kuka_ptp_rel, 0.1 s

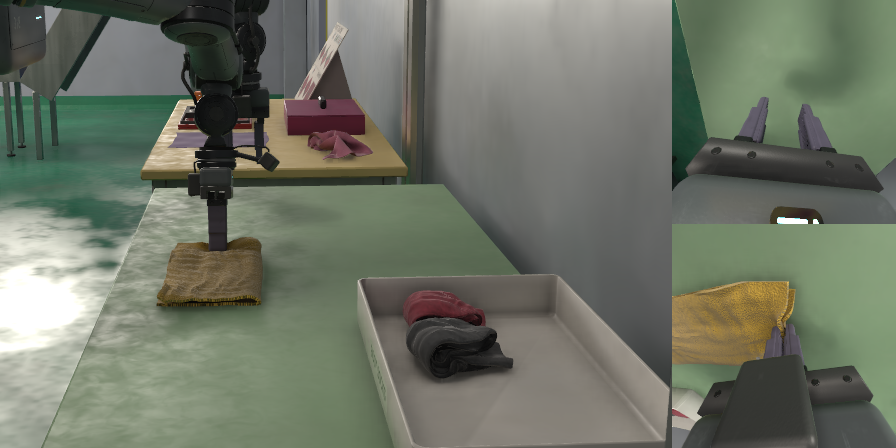R joints 80 -22 -114 70 -79 -1 4, 343 117 818, 0 -19 -98, 0 98 -19, 7. L joints 109 63 -126 122 -69 -3 56, 382 333 922, 1 0 -100, 100 1 1, 44. Torso joints 428. Base. Camera 438 -1554 1260, 6 97 -24, 100 -6 0

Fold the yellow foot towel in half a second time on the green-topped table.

R: PTP_REL {A1 0.44, A2 0.24, A3 -0.44, A4 0.64, A5 0.49, A6 0.39, A7 0.34}
R: GRIP(7.5)
L: PTP_REL {A1 -0.03, A2 0.01, A3 -0.03, A4 -0.04, A5 0.04, A6 -0.04, A7 -0.05}
